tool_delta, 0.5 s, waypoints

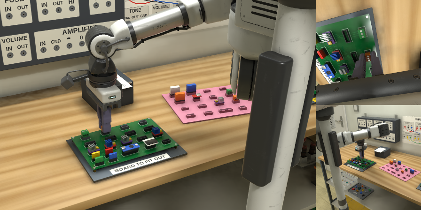R -126 586 990, 0 100 1, -48 -1 88, 13. Base. Camera 628, 1 47 88, 100 -2 0

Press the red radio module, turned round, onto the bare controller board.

R497500489501500501504 B500500500
